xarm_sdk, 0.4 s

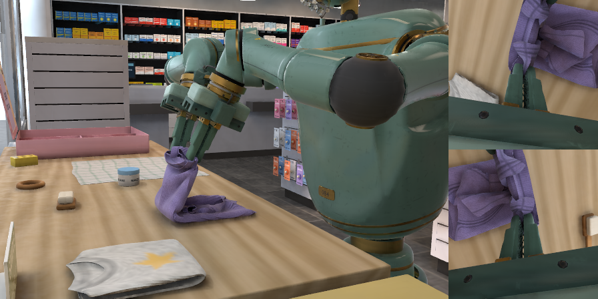R 499 -50 131, 37 22 -91, 93 -5 36, 4. L 498 47 131, 37 -21 -91, -93 -6 -36, 4. Base. Camera 781 823 267, -40 -90 -15, -92 40 1
right.set_servo_cartesian([499.5, -50.1, 131.1, 158.1, -12.8, 91.7])
right.set_gripper_position(31)
left.set_servo_cartesian([497.8, 46.9, 131.1, -158.1, -12.6, -91.6])
left.set_gripper_position(29)
base.move(0.0, 0.0, 0.0)

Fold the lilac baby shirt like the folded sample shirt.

right.set_servo_cartesian([468.3, -49.1, 109.1, 154.1, -12.4, 92.2])
right.set_gripper_position(44)
left.set_servo_cartesian([466.0, 46.9, 109.2, -153.9, -12.2, -92.0])
left.set_gripper_position(0)
base.move(0.0, -0.1, 0.0)
